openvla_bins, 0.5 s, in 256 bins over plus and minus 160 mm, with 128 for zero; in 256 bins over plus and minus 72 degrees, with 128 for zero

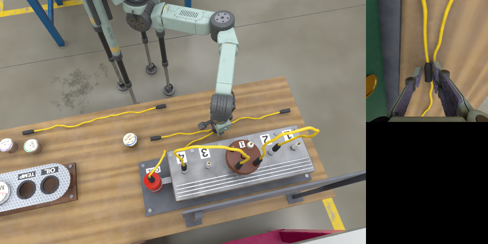R 147 31 1064, 8 35 93, -38 -85 35, 25. Base. Camera 1022, -1 -38 -92

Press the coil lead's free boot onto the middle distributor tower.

130 134 128 131 136 128 53 128 128 128
